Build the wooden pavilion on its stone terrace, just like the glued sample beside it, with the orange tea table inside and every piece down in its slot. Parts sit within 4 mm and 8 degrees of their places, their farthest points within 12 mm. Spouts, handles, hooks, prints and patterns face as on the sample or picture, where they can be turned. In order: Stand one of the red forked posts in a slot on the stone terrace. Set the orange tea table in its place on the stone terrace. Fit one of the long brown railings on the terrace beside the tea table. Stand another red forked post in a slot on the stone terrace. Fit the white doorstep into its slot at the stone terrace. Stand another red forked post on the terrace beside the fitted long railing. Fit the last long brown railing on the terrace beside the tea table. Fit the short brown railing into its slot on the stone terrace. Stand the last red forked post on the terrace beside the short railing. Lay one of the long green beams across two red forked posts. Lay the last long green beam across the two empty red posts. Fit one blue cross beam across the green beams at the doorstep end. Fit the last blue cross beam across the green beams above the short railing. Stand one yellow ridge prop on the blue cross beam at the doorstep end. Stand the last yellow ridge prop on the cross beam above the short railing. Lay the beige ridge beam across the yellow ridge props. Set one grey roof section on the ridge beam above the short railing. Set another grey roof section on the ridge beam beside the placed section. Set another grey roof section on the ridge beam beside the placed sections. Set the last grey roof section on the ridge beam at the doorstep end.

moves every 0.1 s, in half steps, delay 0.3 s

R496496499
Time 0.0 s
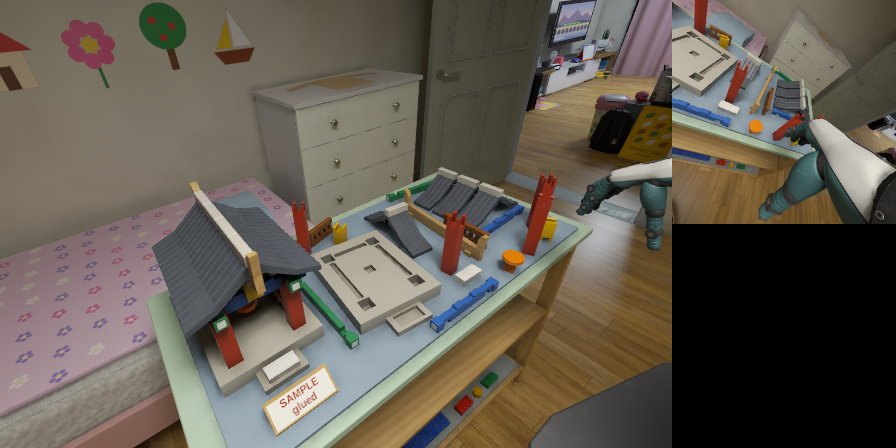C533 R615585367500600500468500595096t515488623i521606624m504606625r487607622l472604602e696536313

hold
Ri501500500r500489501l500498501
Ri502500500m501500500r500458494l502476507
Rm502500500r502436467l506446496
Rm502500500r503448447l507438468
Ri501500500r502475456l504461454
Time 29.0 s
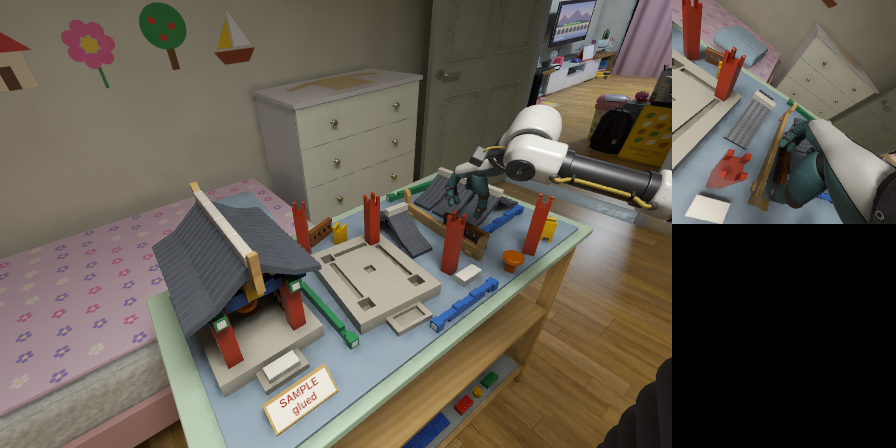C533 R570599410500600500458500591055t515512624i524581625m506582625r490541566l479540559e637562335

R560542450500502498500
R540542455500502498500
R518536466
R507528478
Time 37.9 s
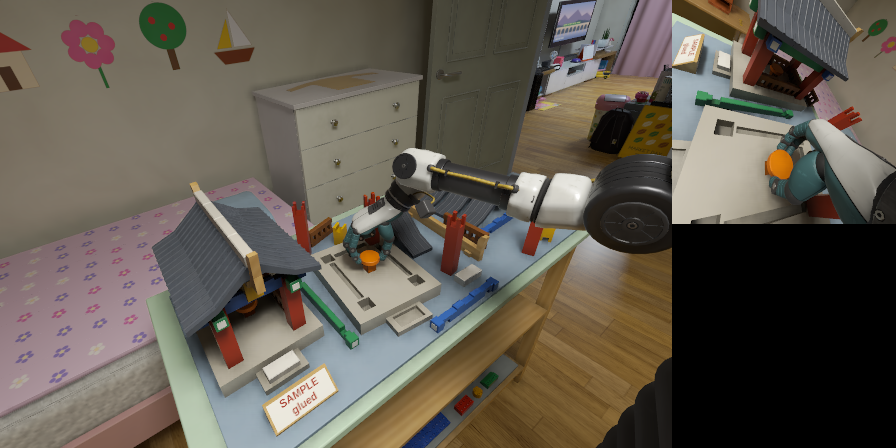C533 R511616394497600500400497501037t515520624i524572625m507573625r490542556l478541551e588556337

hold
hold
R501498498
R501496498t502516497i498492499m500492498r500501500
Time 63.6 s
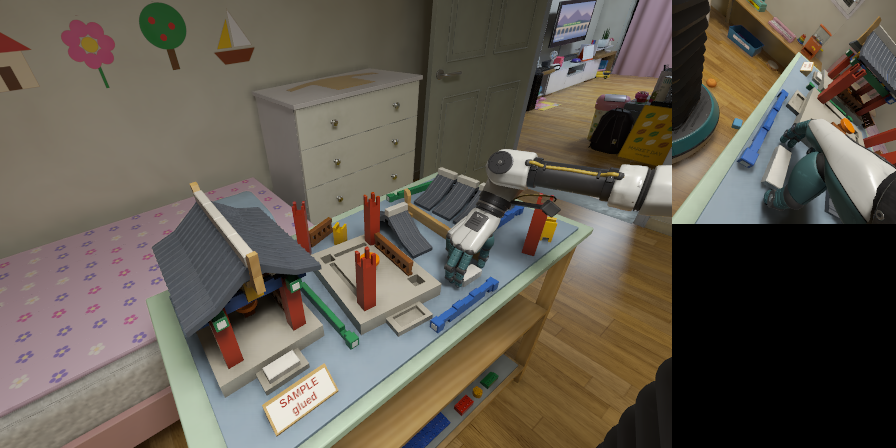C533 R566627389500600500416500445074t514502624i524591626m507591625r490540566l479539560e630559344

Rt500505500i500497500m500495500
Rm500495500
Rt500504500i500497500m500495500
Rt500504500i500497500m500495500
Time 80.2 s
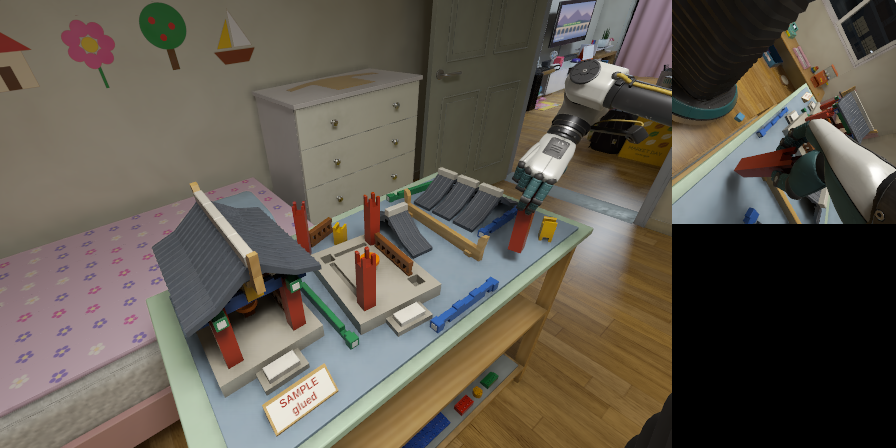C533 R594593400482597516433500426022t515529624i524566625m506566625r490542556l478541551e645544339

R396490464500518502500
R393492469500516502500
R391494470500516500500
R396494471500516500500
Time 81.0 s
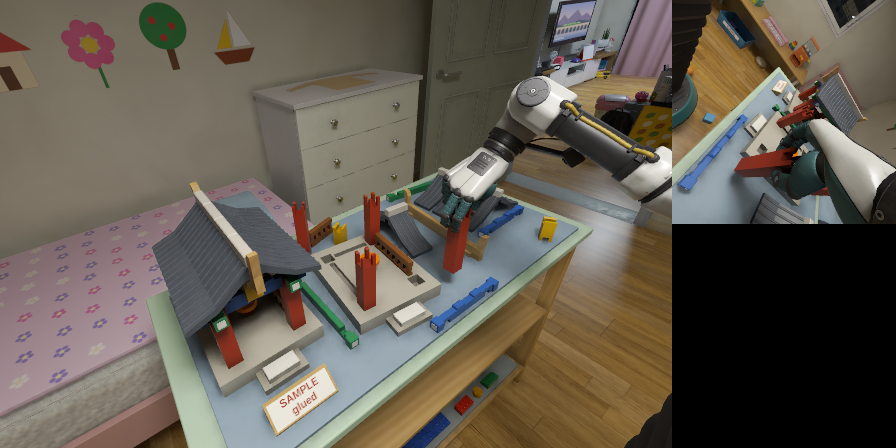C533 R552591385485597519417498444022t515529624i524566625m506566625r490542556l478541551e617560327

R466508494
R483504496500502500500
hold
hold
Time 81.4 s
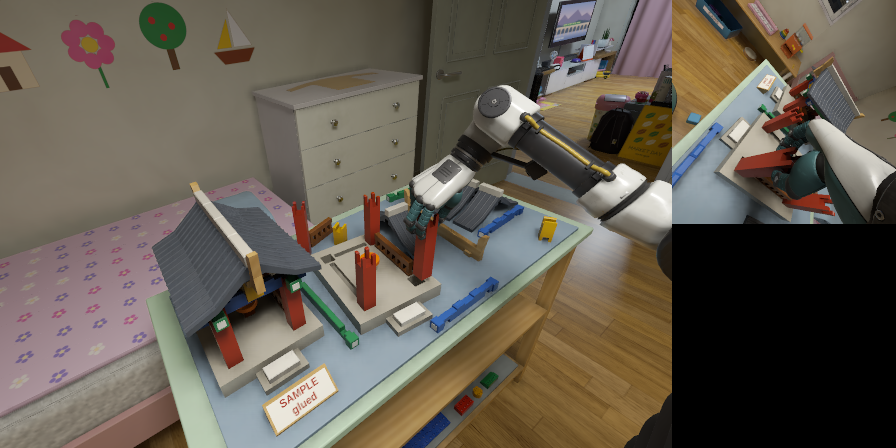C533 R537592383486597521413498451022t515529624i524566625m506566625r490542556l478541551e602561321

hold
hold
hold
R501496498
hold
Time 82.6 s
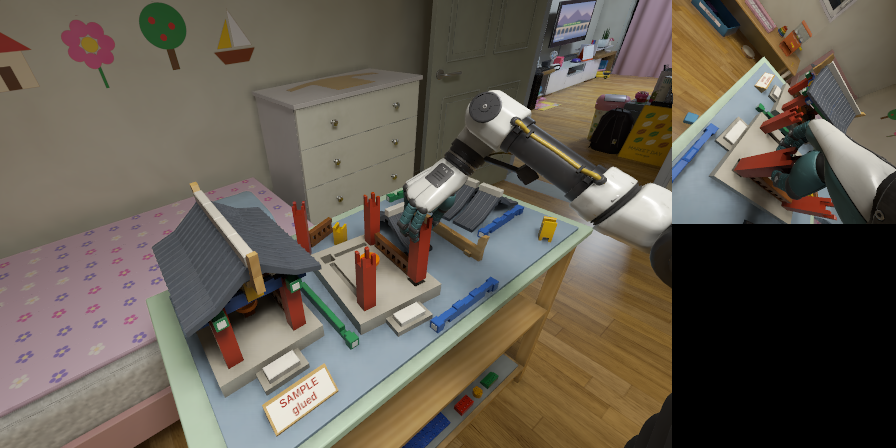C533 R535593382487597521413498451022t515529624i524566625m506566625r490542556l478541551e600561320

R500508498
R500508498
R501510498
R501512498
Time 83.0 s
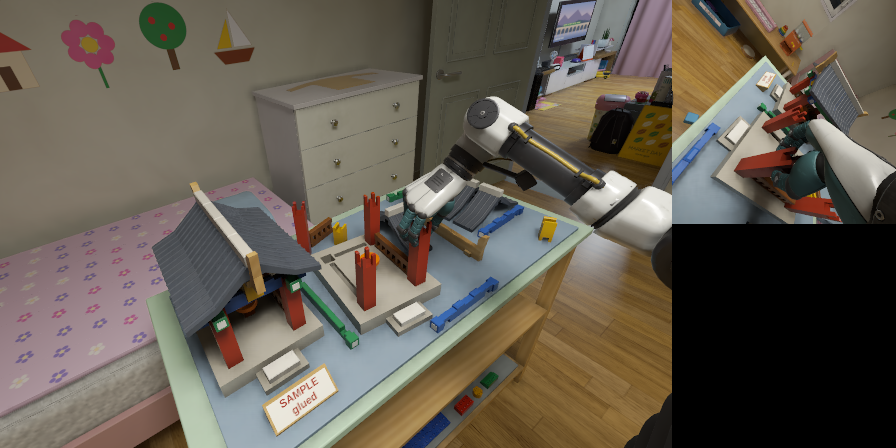C533 R535595382487597521413498451022t515529624i524566625m506566625r490542556l478541551e600561320

R501516498
R501518498
R501518496
R499516496
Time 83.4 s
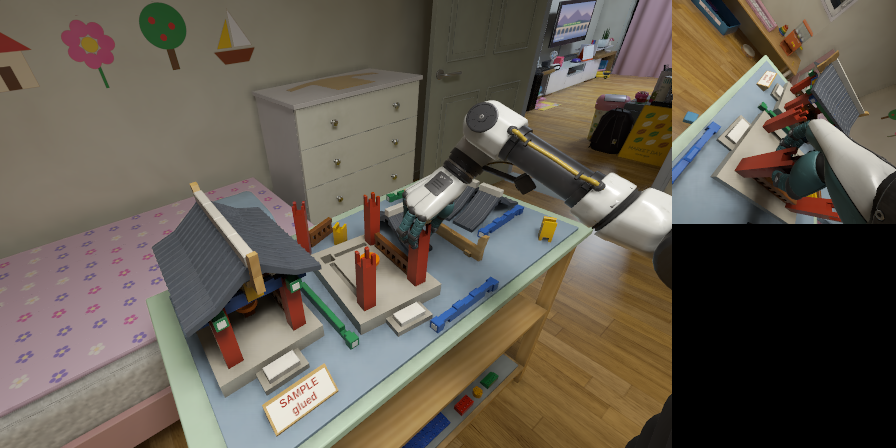C533 R535597382486597521413498451022t514529624i524566625m506566625r490542556l478541551e601562320

R500518498
R501518498
R501518498
hold
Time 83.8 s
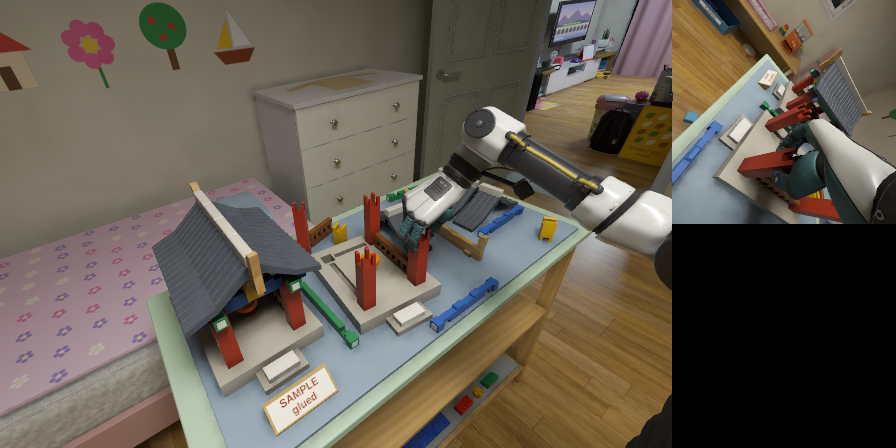C533 R535599382486597521413498451022t514529624i524566625m506566625r490542556l478541551e600562319

hold
R503504497
R503498497t502515496i499492498m500493498r500501499
Rt501505499i500497499m500497499r500501500
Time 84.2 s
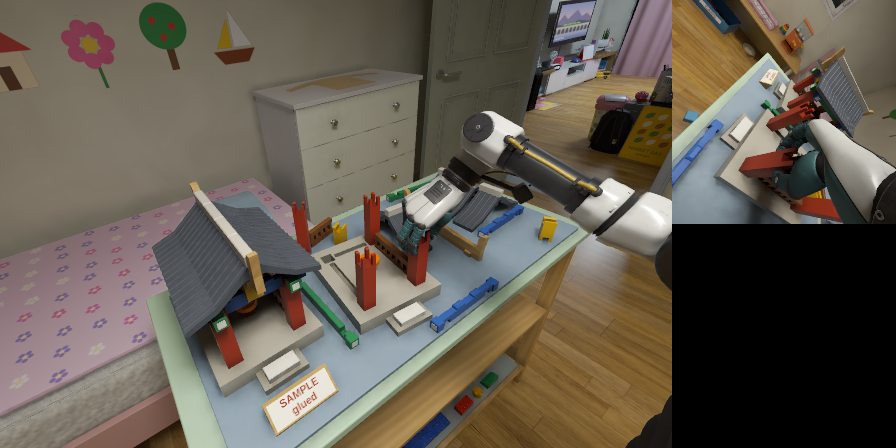C533 R535601382486597522413498451022t514529624i524566625m506566625r490542556l478541551e600562319

Rt500499500i500501500m500501500r500499500
Rt500497500i500503500m500503500r500499500
Rt500495500i500505500m500505500
R501498498t500493500i500507500m500507500r500500503l500499504
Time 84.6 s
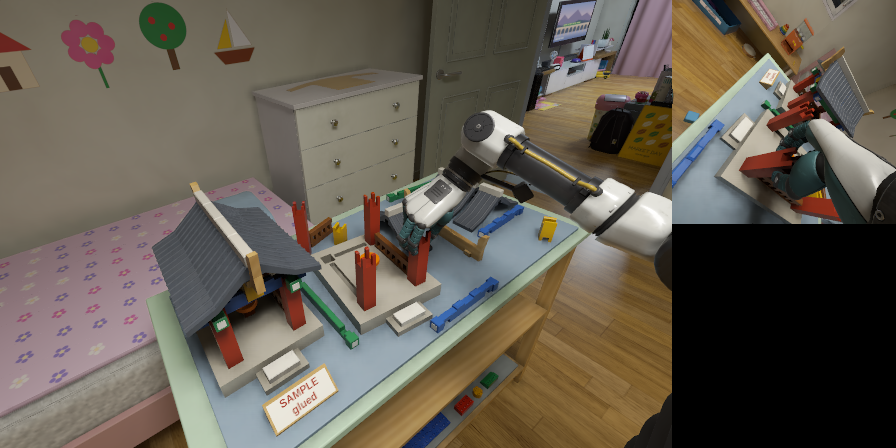C533 R535601382486597521413498451024t514528624i524566625m506567625r490543556l478542551e601562319

Ri500505500m500504500r500499504l500499503
Rt501497500i500502500r500499507l501498506
R500492498l500499503
R500472498r500500505l500500503
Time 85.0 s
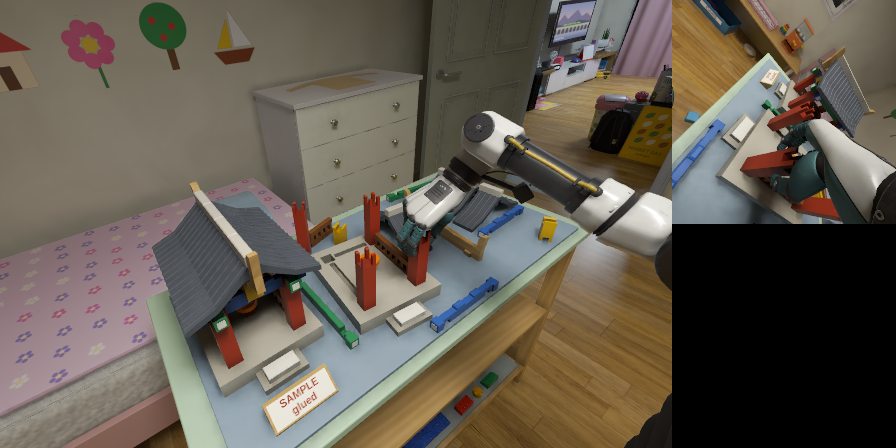C533 R536601382487597521413498451036t514522624i524573625m506573625r490541558l478541553e601562319

R500448498r500500503l500500502
R500434498l501499502
R501436498502502500500r500500501l501499502
R512442505t500505500i500498500m500498500
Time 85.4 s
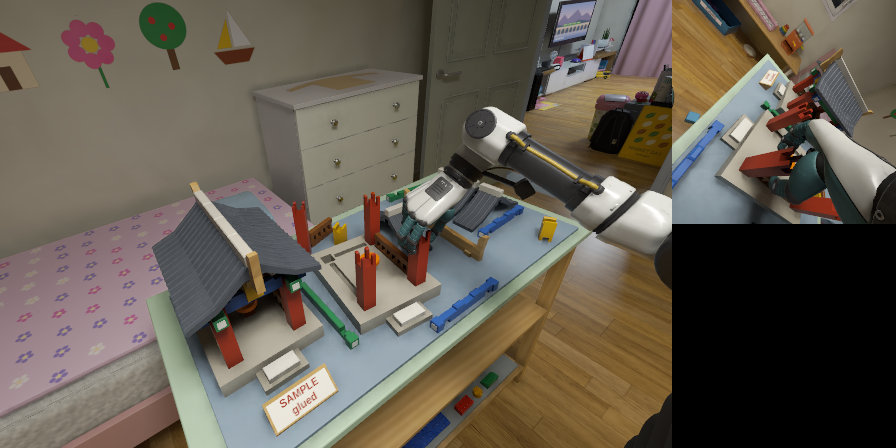C533 R536598382487597521413498451038t515520624i524574625m506574625r490540564l478540557e601562319

R524446515504504499500t500502500
R544446528508506500500t500507499i500497499m500497499r500500499
R561442536511510501500t500499500i500501500m500501500r500500501
R573438545513512501500t500506499i500497500m500497500r500500499l500500499
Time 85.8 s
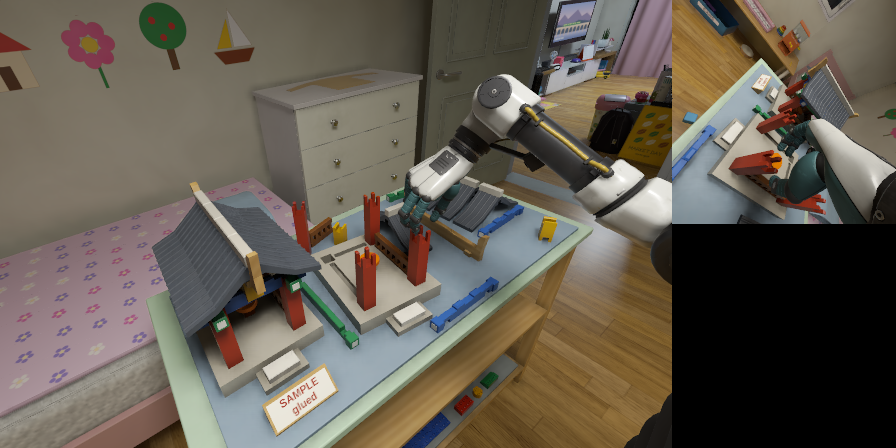C533 R537586383487597522412499452035t515522624i524573625m506573625r490540566l479539559e601561321

R578436548513512501500t501512498i499494500m500495499r500500497l501500498
R578436548515512500500t501515497i499492499m500493498r500500497l501500497
R578438548515512500500t500494501i500502500m500502500r500500501l500500501
R578440548514512499500t499488502m500504502
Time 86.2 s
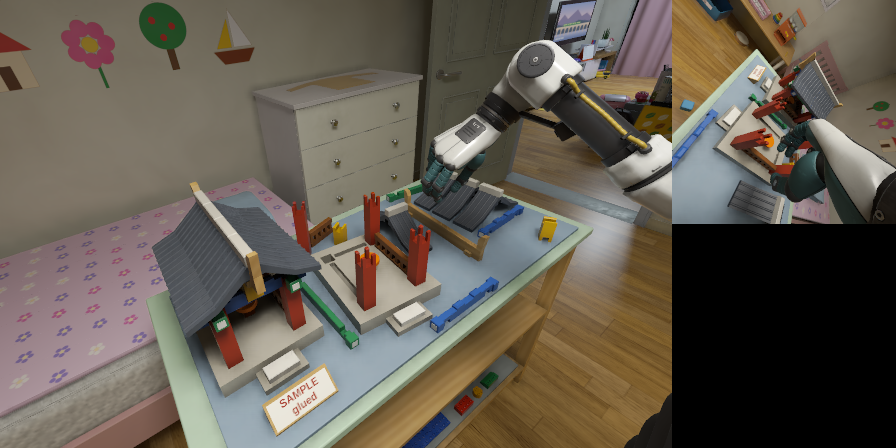C533 R550574392488594531409502459029t515526624i524571625m506571625r490540566l479539559e613559328

R574442547512512499500l500500502
R567450543512510499500
R556462535510508499500
R544476526508506500500
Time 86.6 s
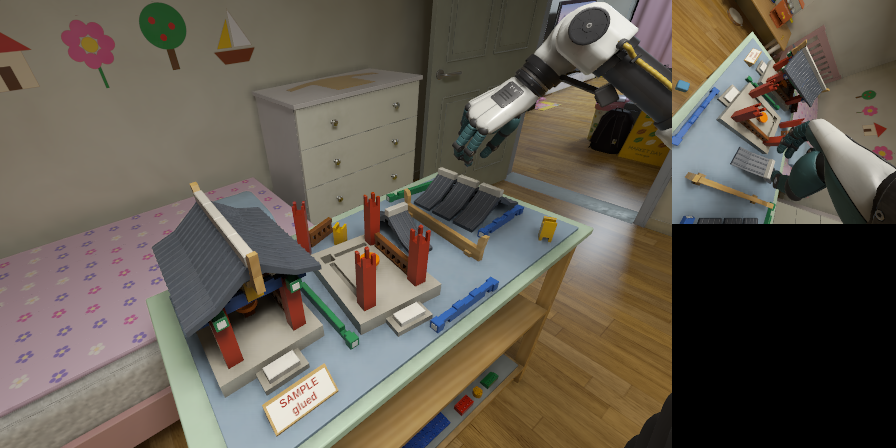C533 R567562403492591541406506467030t515526624i523570625m506570625r490540565l478539559e633551336

R529488517506504499500
R515494509
hold
hold
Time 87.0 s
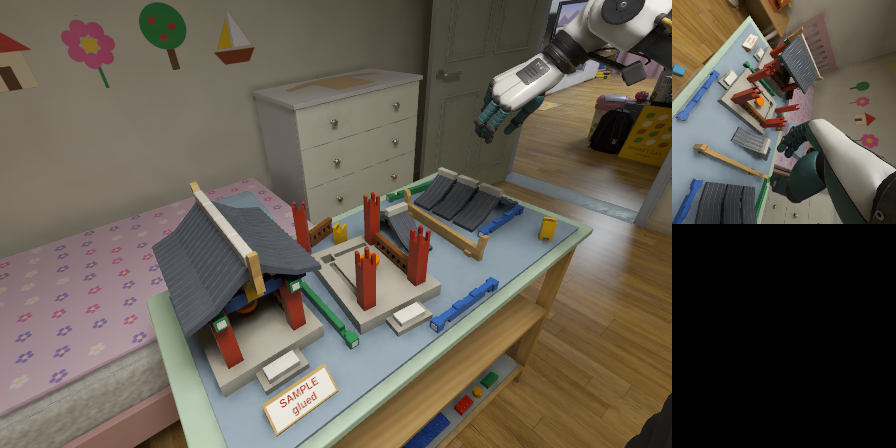C533 R578556410494588547404508473033t515523624i524571625m506571626r490540566l479539559e648541341

hold
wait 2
B500499505
B501497513
B501494522
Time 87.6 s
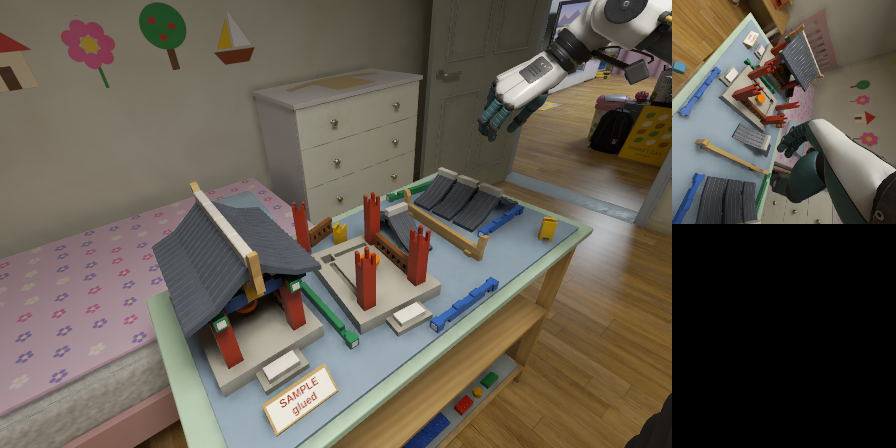C533 R579555411495588547404509473033t515523624i524571625m506571626r490540566l479539559e650539341

B502492531
B503489540
B504487549
B504485556
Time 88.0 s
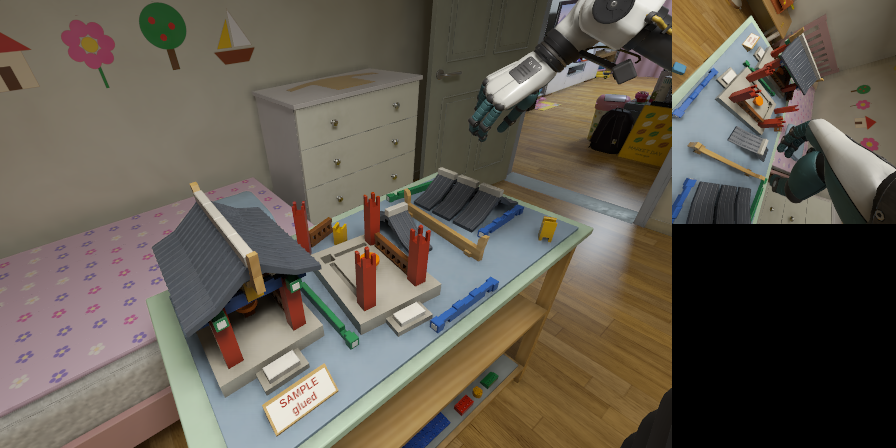C533 R573555411493588547405509469033t515523624i524571625m506571626r490540566l479539559e648539344

B504484563
B505483569
B505481575
B506480579
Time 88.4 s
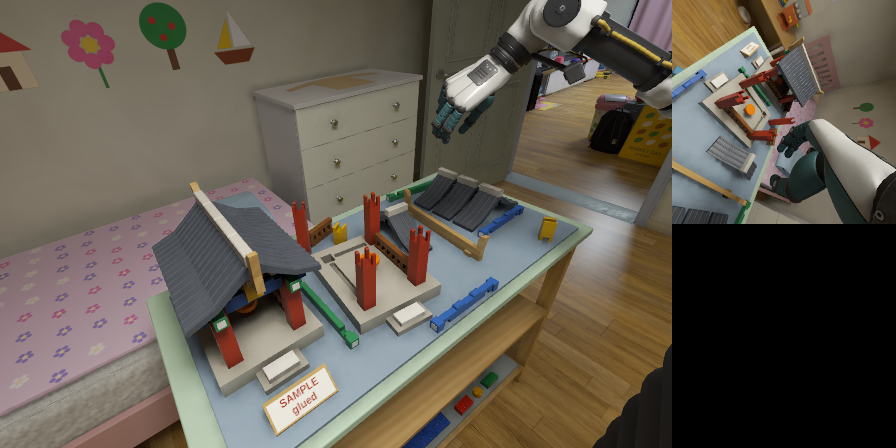C533 R553556413486588545411509455033t515523624i524571625m506571626r490540566l479539559e638539356

B506479583
B507479586
B507478587
B507478586
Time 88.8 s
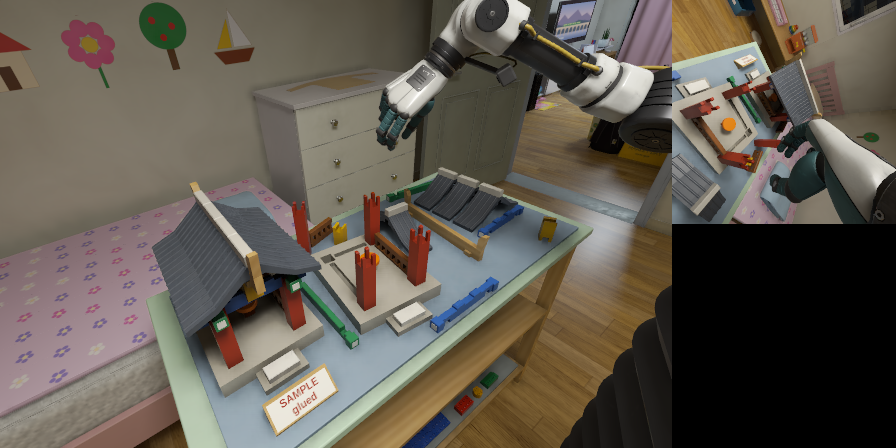C533 R524555409476588541423509437033t515523624i524571625m506571626r490540566l479539559e620539372

B506478585
B506479582
B506480580
B506481574
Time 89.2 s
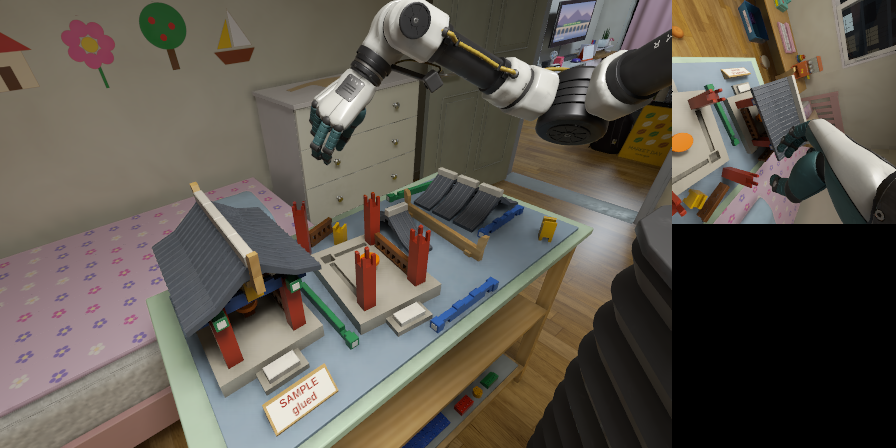C533 R491556398467588534441509420033t515523624i524571625m506571626r490540566l479539559e594539385

B505482571
B504484564
B504486557
B504487549
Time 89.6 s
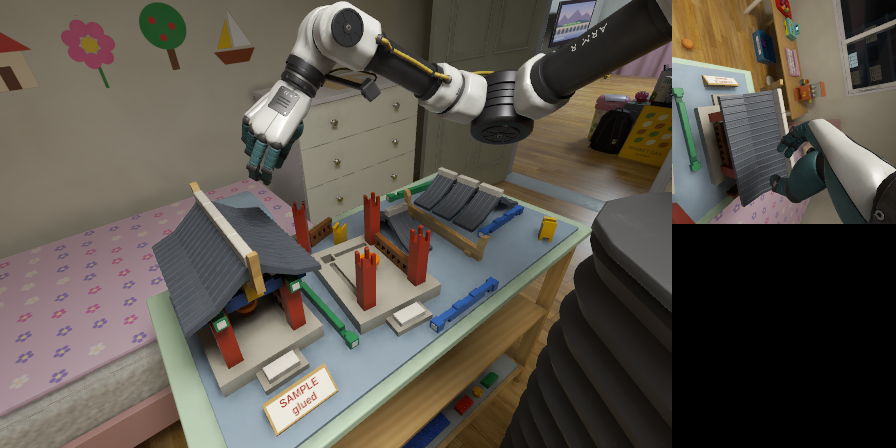C533 R466555380460588526460509409033t515523624i524571625m506571626r490540566l479539559e568539391

B503489541
B502492532
B501494523
B501496514
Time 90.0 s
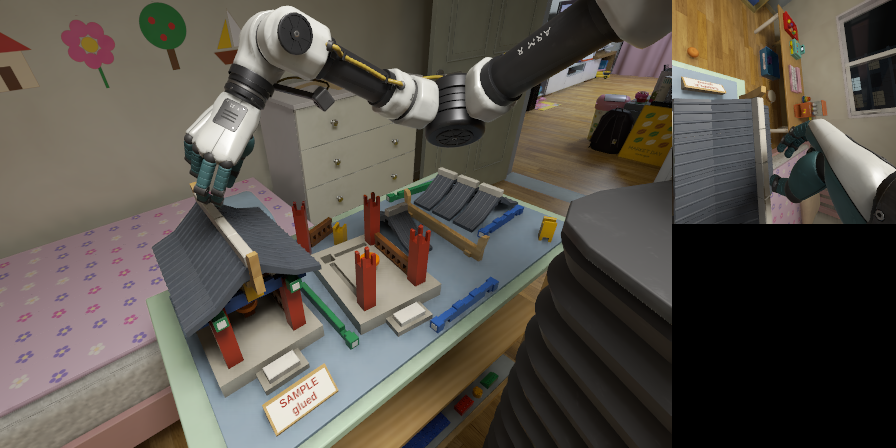C533 R450556365457588519475509404033t515523624i524571625m506571626r490540566l479539559e548539392

hold
hold
hold
hold
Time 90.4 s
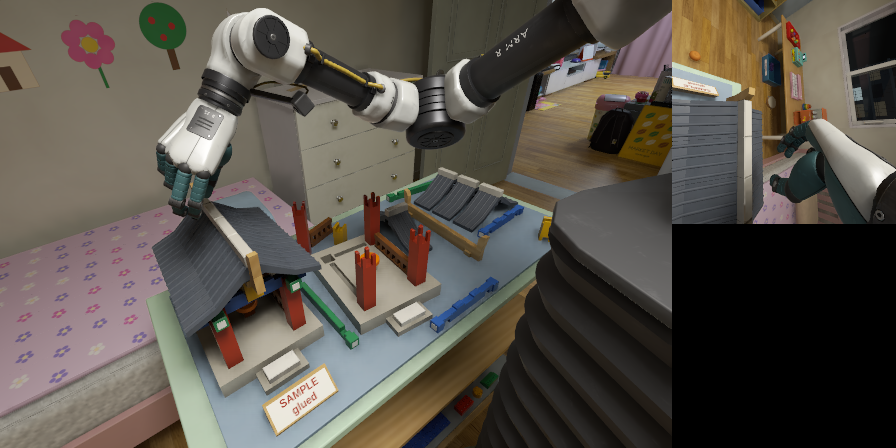C533 R445556359455588517481509402033t515523624i524571625m506571626r490540566l479539559e540539391

hold
hold
R501496498
hold
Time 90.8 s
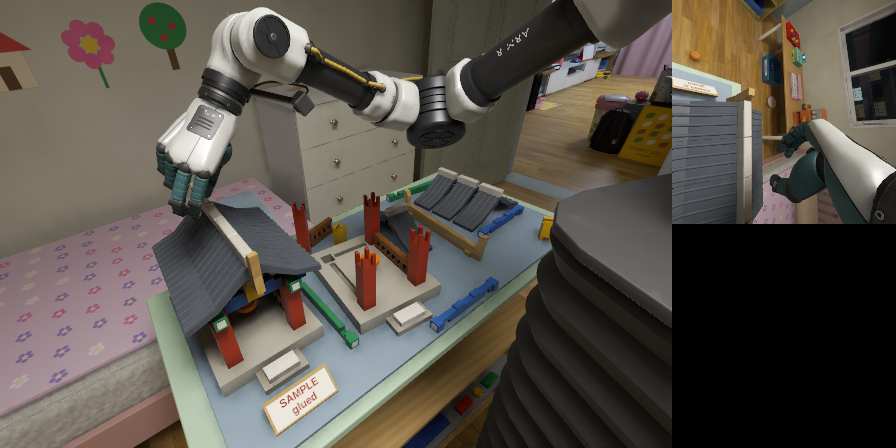C533 R445555359455588517481509402033t515523624i524571625m506571626r490540566l479539559e540539391

Re500502506
hold
R501496498e496508507
Re494506510
Re492512510
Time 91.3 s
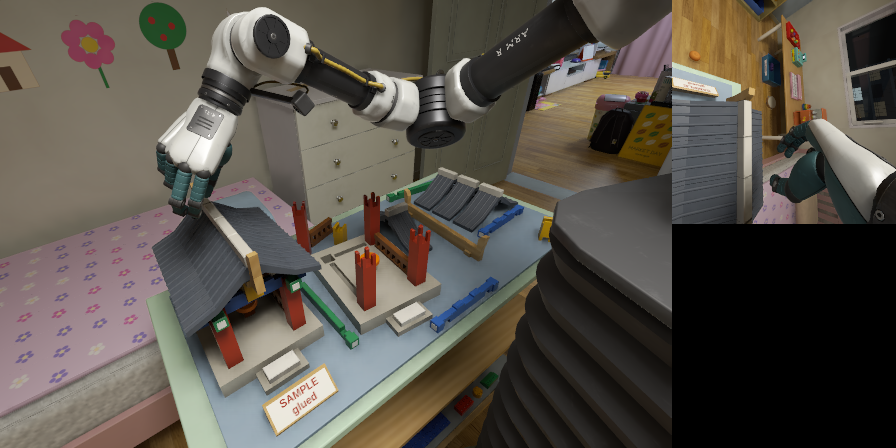C533 R445555359455588517481509402033t515523624i524571625m506571626r490540566l479539559e540539391

Re492510510
Re490512511
Re490512511
Re489516513
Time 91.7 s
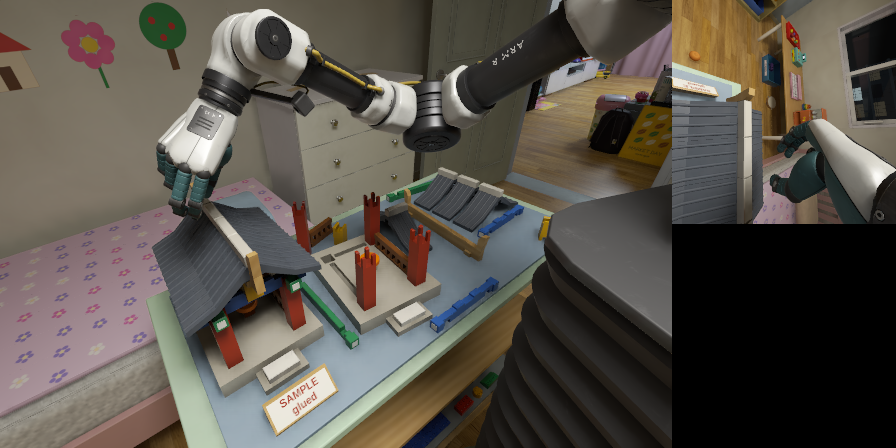C533 R445555359455588517481509402033t515523624i524571625m506571626r490540566l479539559e539542392

Re489516513
R501494498e486518512
Re486516512
Re486518512
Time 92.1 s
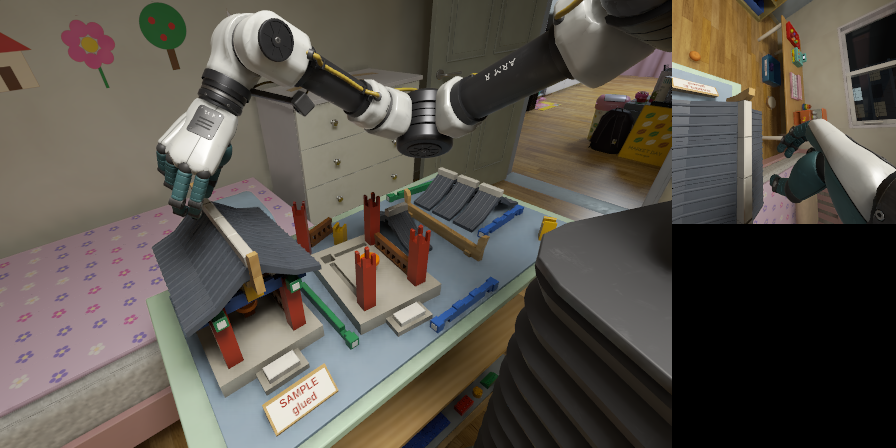C533 R445555359455588517481509402033t515523624i524571625m506571626r490540566l479539559e536545394

Re486518510
Re486518510
Re486518510
Re484520508
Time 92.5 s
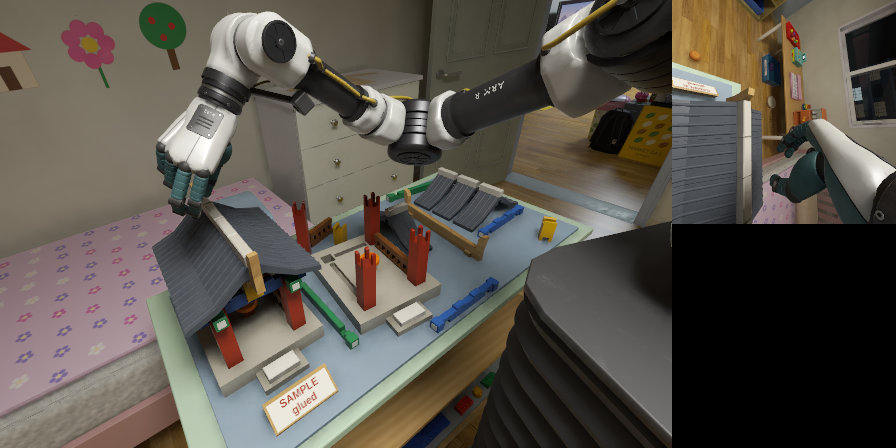C533 R445555359455588517481509402033t515523624i524571625m506571626r490540566l479539559e533549395

Re483522506
Re483522506
Re483520504
Re483520504
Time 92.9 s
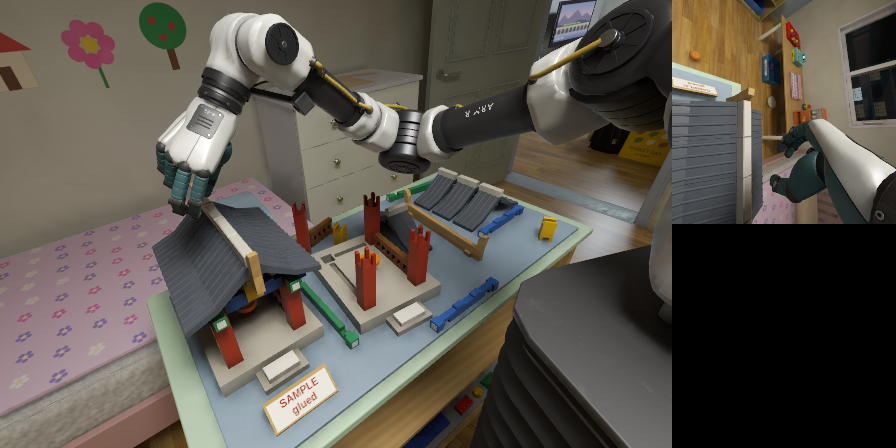C533 R445555359455588517481509402033t515523624i524571625m506571626r490540566l479539559e530554396

Re482522502
Re480524501
Re479524499
Re479524499
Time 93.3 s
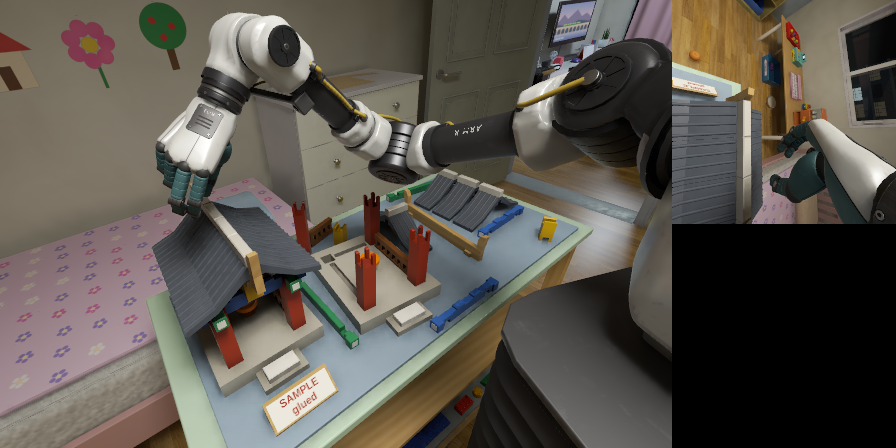C533 R445555359455588517481509402033t515523624i524571625m506571626r490540566l479539559e526559397

Re477524498
Re476526496
Re474526494
R501498498e473526492
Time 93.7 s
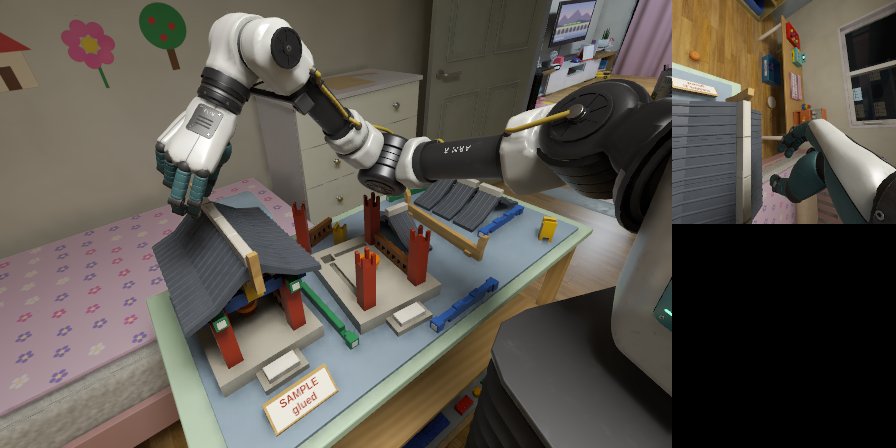C533 R445555359455588517481509402033t515523624i524571625m506571626r490540566l479539559e521564396

Re473526492
Re471526491
Re475522492
Re480518493
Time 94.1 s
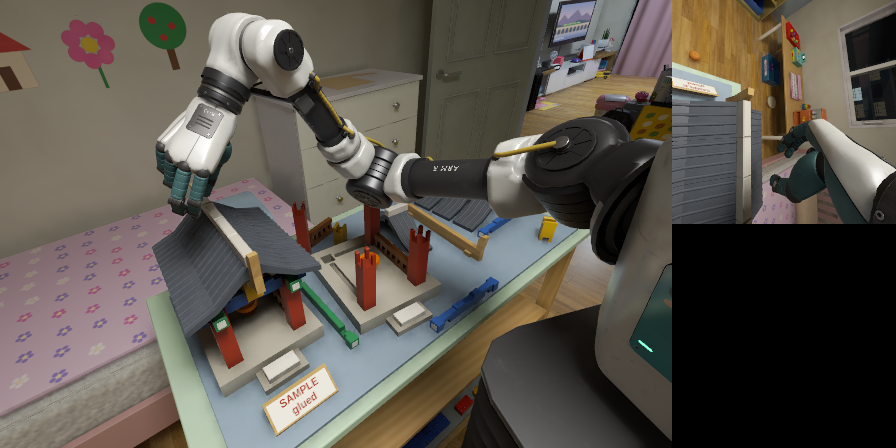C533 R445555359455588517481509402033t515523624i524571625m506571626r490540566l479539559e515569394

R504496499e486512495
Re489512497
R501500498
Re495508497
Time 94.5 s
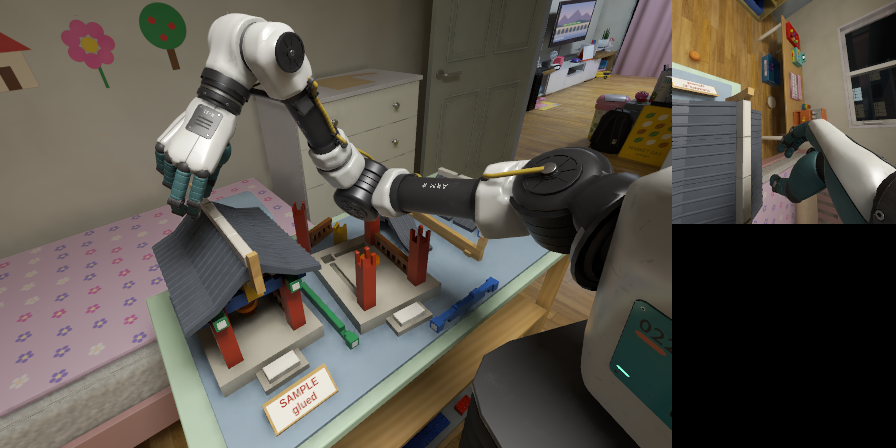C533 R445555359455588517481509402033t515523624i524571625m506571626r490540566l479539559e509574392

hold
hold
hold
hold
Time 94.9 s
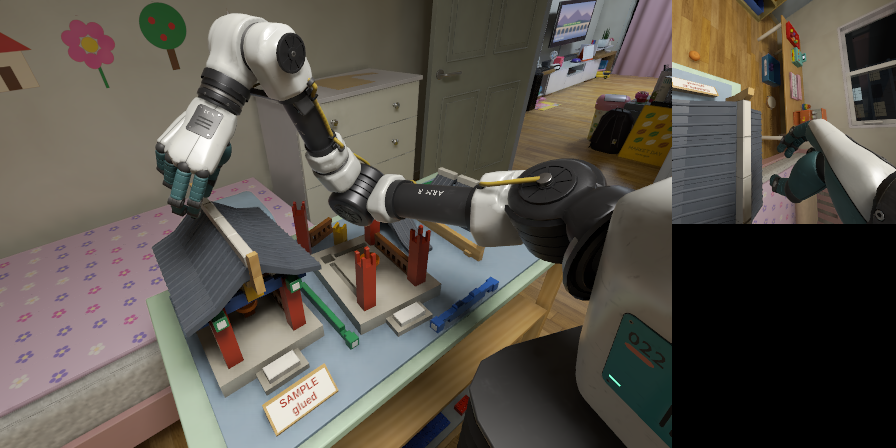C533 R445555359455588517481509402033t515523624i524571625m506571626r490540566l479539559e507575391

R490496517499498502500
R475494539499498504500
R458496562498496507500
R449498575499494511500
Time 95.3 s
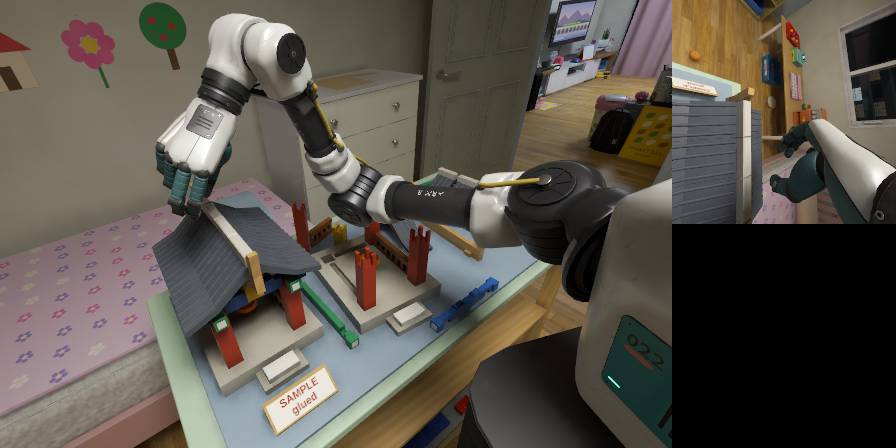C533 R445555359455588517481509402033t515523624i524571625m506571626r490540566l479539559e507576391

R443502585501494510500
R442506591501494512500
R444512590501494512500
R448512596499494513500
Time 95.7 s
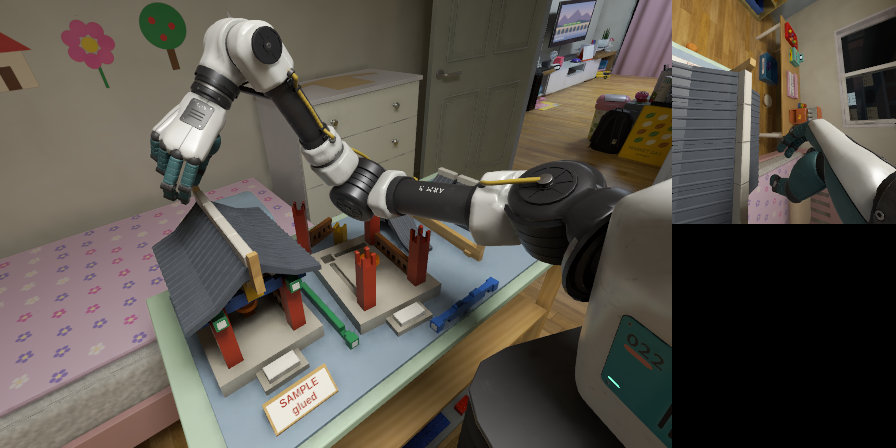C533 R436555372450586514484506401033t515523624i524571625m506571626r490540566l479539559e508573393

R450516597499494513500
R456520596499494513500
R466530585501492512500
R475536574502490510500
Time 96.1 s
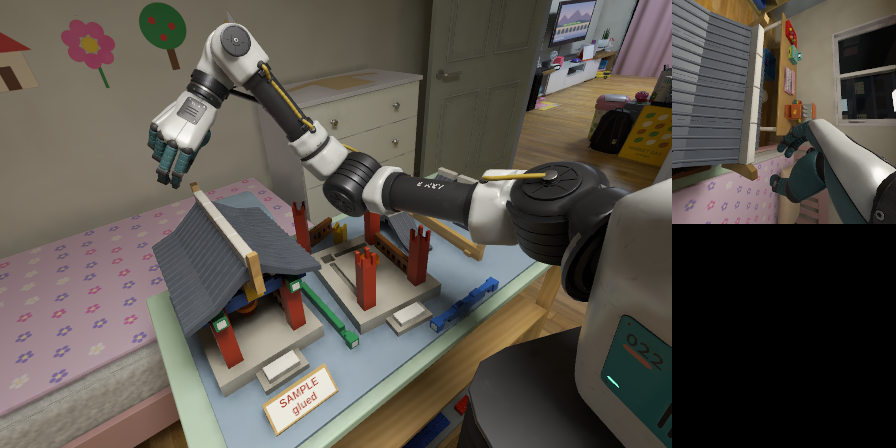C533 R424558392443582510488504401033t515523624i524571625m506571626r490540566l479539559e505570391

R487548561503490505500
R496560549505486503500
R508578531506484500500
R518590516506482499500
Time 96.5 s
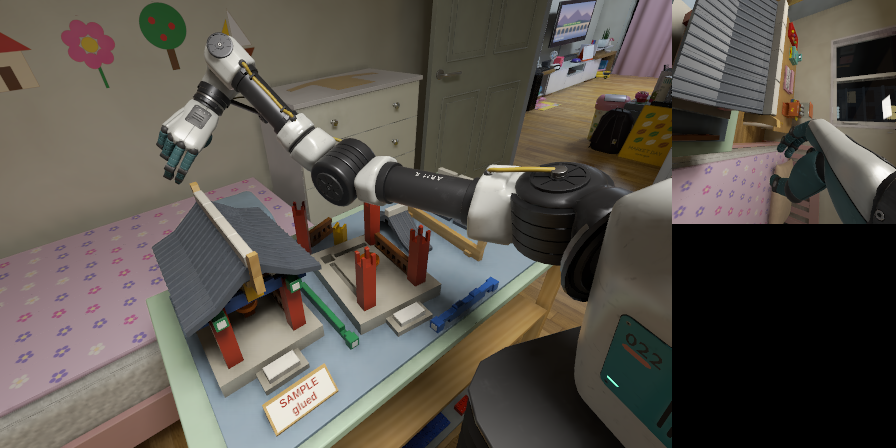C533 R416565409437577506494503400033t515523624i524571625m506571626r490540566l479539559e501561388

R528602505507480496500
R532604494507478494500
R532604482506476492500
R531596474506476492500
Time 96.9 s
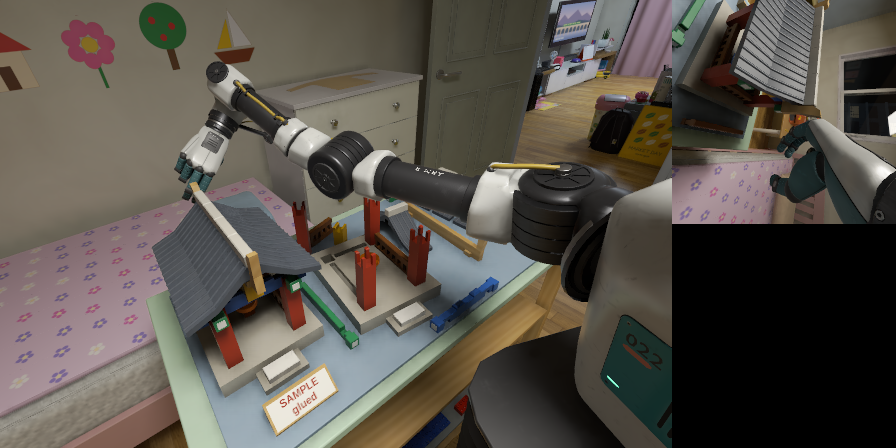C533 R417581415437577501506506400033t515523624i524571625m506571626r490540566l479539559e500557387

R528584470506478492500
R522568472506482492500
R518550475504486493500
R513536478503490495500
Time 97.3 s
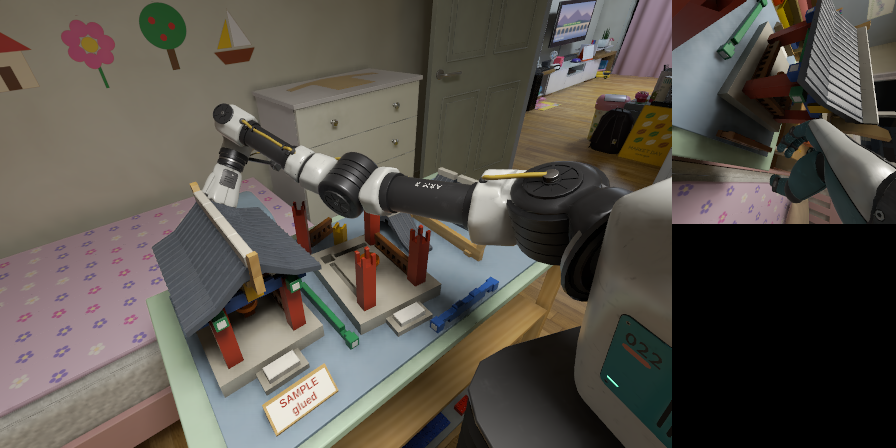C533 R422603412441581495523510403033t515523624i524571625m506571626r490540566l479539559e503569389

R511518485
R508504492500498500500
hold
R505496497
